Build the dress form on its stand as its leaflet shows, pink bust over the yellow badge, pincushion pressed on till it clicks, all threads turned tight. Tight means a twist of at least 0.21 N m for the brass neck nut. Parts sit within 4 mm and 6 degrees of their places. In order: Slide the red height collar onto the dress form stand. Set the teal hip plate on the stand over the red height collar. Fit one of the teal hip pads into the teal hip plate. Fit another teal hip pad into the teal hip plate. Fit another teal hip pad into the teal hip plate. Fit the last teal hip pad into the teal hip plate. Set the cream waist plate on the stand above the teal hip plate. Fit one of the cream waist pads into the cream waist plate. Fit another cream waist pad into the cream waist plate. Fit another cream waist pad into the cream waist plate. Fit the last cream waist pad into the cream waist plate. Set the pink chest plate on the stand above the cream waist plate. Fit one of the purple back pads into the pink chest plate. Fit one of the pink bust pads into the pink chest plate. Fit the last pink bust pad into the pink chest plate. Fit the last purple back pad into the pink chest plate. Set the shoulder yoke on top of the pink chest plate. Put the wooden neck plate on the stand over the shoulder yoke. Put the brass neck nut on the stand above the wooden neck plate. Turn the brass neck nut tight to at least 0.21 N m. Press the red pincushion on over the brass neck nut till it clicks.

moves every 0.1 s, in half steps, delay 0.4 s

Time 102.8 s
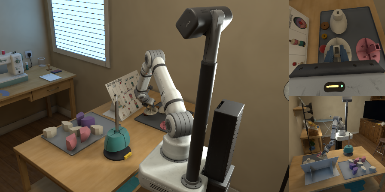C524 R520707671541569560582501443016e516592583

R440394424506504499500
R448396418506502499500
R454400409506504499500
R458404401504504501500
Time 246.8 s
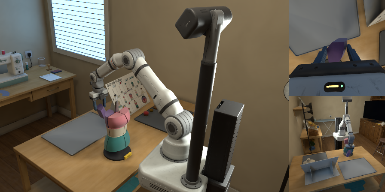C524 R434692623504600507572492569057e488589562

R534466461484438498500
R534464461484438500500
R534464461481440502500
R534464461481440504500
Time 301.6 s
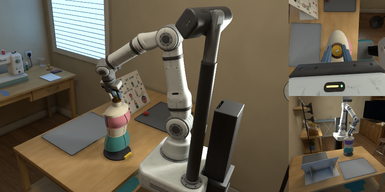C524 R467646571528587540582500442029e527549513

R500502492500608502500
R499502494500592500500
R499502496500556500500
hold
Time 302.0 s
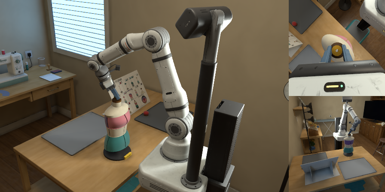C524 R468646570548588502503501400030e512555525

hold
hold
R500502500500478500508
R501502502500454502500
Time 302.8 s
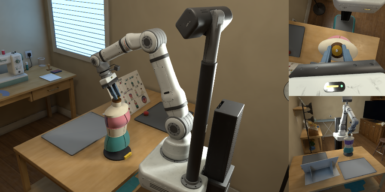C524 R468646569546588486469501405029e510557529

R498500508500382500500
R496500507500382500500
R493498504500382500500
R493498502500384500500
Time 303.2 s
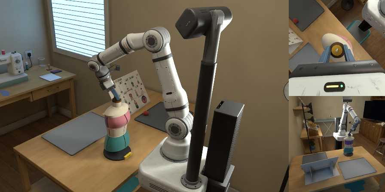C524 R468646570544588519538500408037e514554522

R494498501500388500500
R494500501500392500500
R492500500500404502500
R494498499500418500500
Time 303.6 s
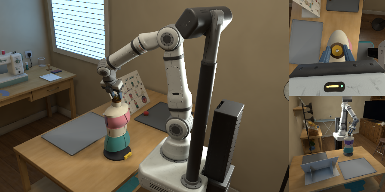C524 R467646572517587546594500466037e528549513

R494498499500432500500
R497500497500440500500
R496500499500446500500
R498498500500450500500
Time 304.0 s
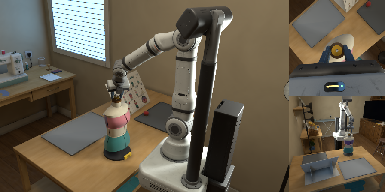C524 R465647572483588545593500536037e543547506

R496498499500454500500
R499500498500454500500
R497500495500452500500
R499500496500448500500
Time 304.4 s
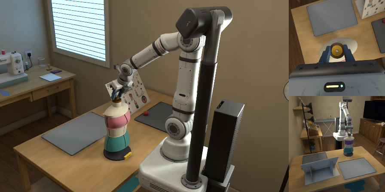C524 R465647571466588535571500570037e548547503

R497500495500440500500
R499500498502432500500
R499500496502420500500
R499500494500408500500
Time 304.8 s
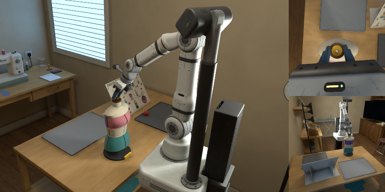C524 R464647570457588522545500589037e547547503

R500500492500396498500
R501502494500386500500
R503500495500382500500
R505500495500382500500
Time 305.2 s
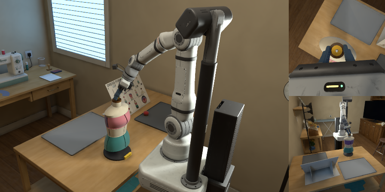C524 R464647569452588499496499600037e543547507

R506500493500382500500
R508502494500382500500
R509500498500382500500
R508500500500384500500
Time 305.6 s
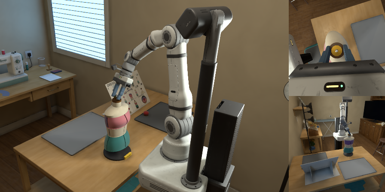C524 R465647568468588466426500568037e533549521

R506500499500394500500
R506500501500410500500
R504500501500446500500
R502500500500478500500
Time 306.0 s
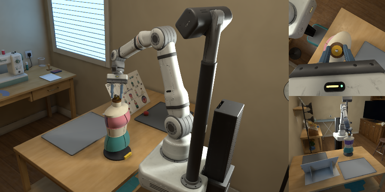C524 R466647568504588453400500492037e521554532

hold
hold
hold
R500500500500522500490
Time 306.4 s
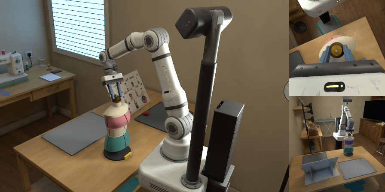C524 R467647568527588462418501443037e514557534

R499500498500546500500
R497500497500578500500
R494500499500602500500
R490500498500616500500
R490500500500618500500
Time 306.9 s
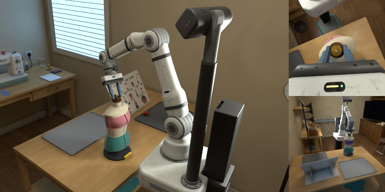C524 R467647568524588459413501450035e515556534

R491498502500618500500
R491498504500618500500
R492498506500618500500
R494498507500618500500
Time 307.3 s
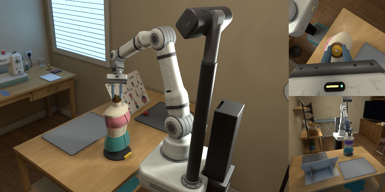C524 R466647568497588453400500508029e522554532

R496498507500614500500
R498498508500608500500
R500498508500594502500
R501498506500580502500
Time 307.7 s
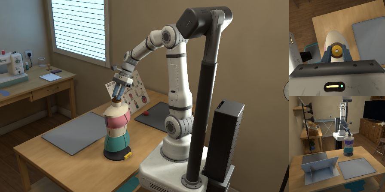C524 R465647568463588472438500579029e534549520

R501498504500568500500
R501498504500560500500
R501498502500552500500
R501498502500548500500
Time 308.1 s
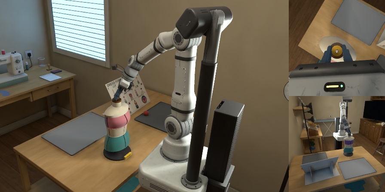C524 R464647570453588505509499600029e543547507

R501498502500544500500
R501498502500544500500
R503498503498548500500
R504498501498552500500
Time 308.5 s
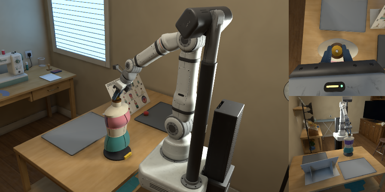C524 R464647571459588525551499586029e547547503

R504498501500558500500
R504498501500566500500
R506498501500578500500
R506498501500592500500
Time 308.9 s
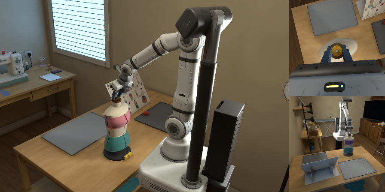C524 R465647571469588537576499565029e547547503

R508500500500606500500
R509500498500614500500
R507500498500618500500
R507500496500618500500
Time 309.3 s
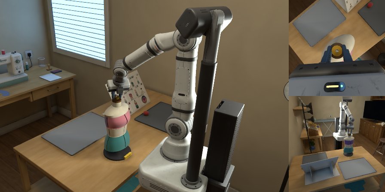C524 R466647572488588547597500525029e542547506

R506500493500618500500
R504502493500618500500
R504502493500618502500
R502502492500616502500
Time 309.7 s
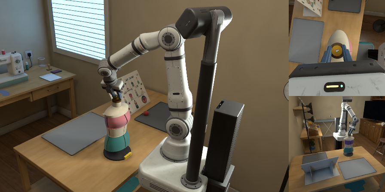C524 R467647572524587542587500451030e527549513

R500502492500606500500
R499500494500590500500
R499500496500556500500
hold
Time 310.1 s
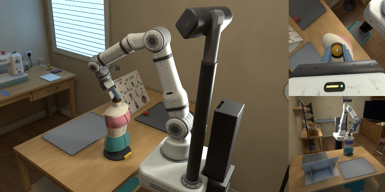C524 R468647570547588512523501403029e513554523

hold
hold
R500500500500480500508
R501500502500454500500
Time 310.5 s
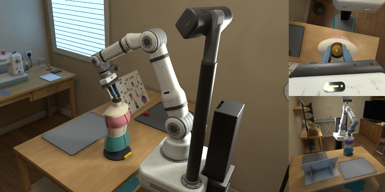C524 R468647569544588482462500407029e510557530

R501500504500422500500
R501500506500398500500
R498500508500384500500
R498498508500382500500
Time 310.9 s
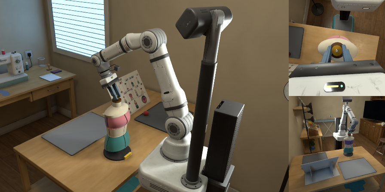C524 R468647569545588484465501406029e510557529

R498498508500382500500
R497498505500382500500
R495500503500382502500
R493500502500384502500
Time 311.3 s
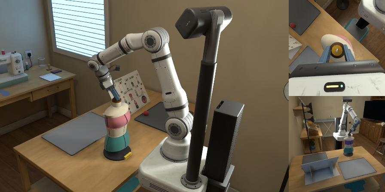C524 R468647570546588514529500404037e514554522

R493500502500388500500
R492498500500392500500
R492498500500404500500
R494498499500418500500
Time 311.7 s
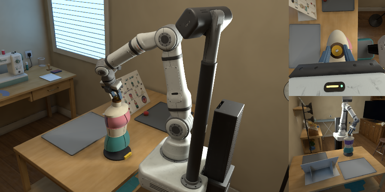C524 R467647572521588543590500457037e528549513

R494498499500432500500
R497500497500440500500
R498500500500446500500
R498500500502452500500
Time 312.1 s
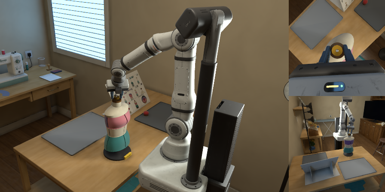C524 R465647572483588545593500536037e545547505

R496498499502454500500
R497500495500454500500
R497500497500450500500
R499500498500448500500
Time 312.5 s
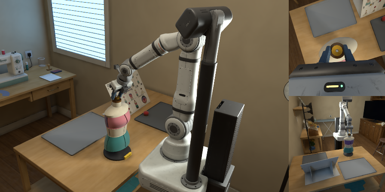C524 R465647571468588536574500567037e547547503

R499500498500442500500
R499500494500434498500
R498500493500420498500
R498500493500408500500
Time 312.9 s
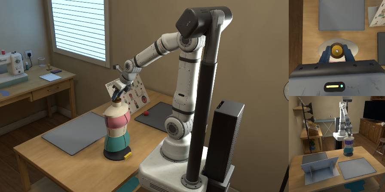C524 R464647570458588524548499587037e547547503

R499500494500394500500
R503500495500386500500
R503500495500382500500
R505502495500382500500
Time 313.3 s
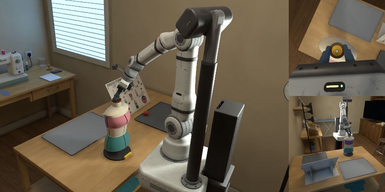C524 R464647569453588503505499600037e543547507

R506500493500382500500
R507500496500382500500
R509500498500382500500
R508502500500384500500
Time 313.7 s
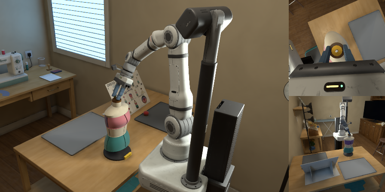C524 R465647568465588469434500575037e533549521

R508500500498394500500
R506500499498410500500
R504500501500446500500
R502500500500478500500
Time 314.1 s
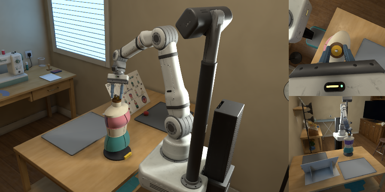C524 R466647568504588453400500492037e518555533

hold
hold
hold
R498500500500522500490
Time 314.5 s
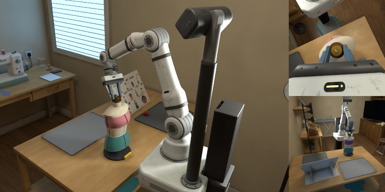C524 R467647568527588461417500444037e513557534

R499500498500546500500
R497500497502578500500
R493500496502602500500
R490498498500616500500
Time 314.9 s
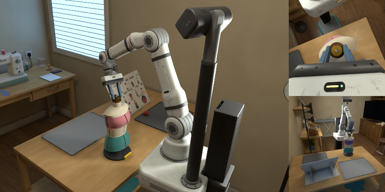C524 R467647568528588461418501442037e513557534

R490498500498620501500
R491498502500620502500
R491498504500620500500
R493498504500618500500
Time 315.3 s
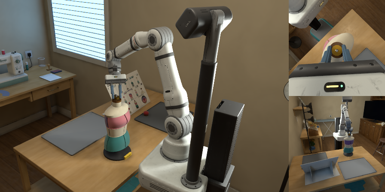C524 R467647568507589454401500487029e519555533

R494498507500618500500
R496498507500614500500
R498498508500608500500
R498498508500594502500
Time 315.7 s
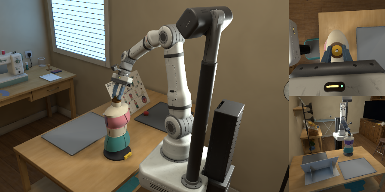C524 R465647568469588465424499565030e531550524

R501498506500582502500
R501498504500568502500
R501498504500560500500
R501498504500552500500
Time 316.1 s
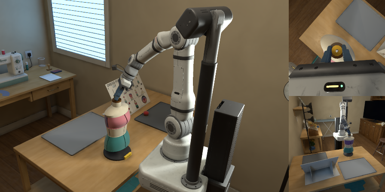C524 R464647569453588498493499600030e541548509

R501498502500548500500
R501498502500544500500
R501498502500544502500
R501498502500548502500
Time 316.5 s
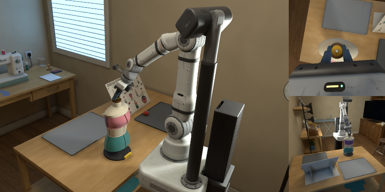C524 R464647570457588521543499590029e547547503

R503498503498552500500
R503498503498558500500
R504498501500566500500
R506498501500580500500
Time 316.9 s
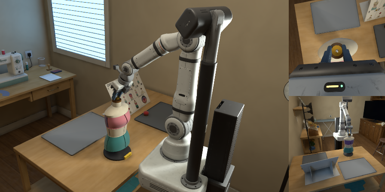C524 R465647571466588534570499572029e548547503

R506500501500592500500
R506500499500604500500
R509500498500614502500
R507500498500618502500
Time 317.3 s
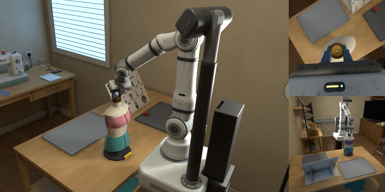C524 R465647572482588545592499539030e544547505

R507500496500618500500
R506500493500618500500
R504502493500620500500
R504502493500620502500
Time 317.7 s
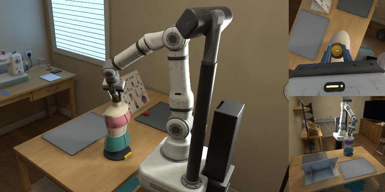C524 R467647572514587546595500470030e531549511

R502502492500616500500
R500502492500606500500
R499502494500590500500
R499502496500556502500
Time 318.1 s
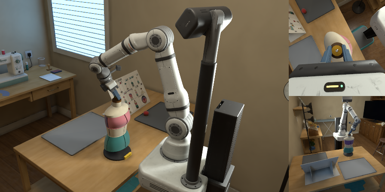C524 R468647571543588521542501409029e516553520

hold
hold
hold
R500502500500480500508
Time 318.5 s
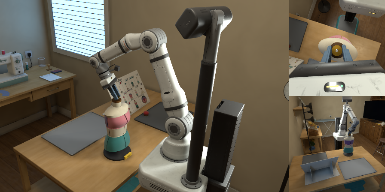C524 R468647569545588483465501406029e510557530

R501502502500454500500
R501502504500420500500
R501500506500396500500
R499498506500384500500
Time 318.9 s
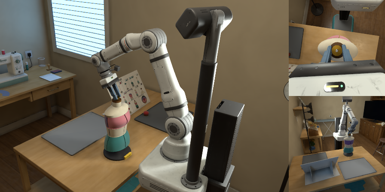C524 R468647569544588482461500408029e510557530

R499498506500382500500
R498500508500382500500
R496498507500382500500
R495498505500382502500
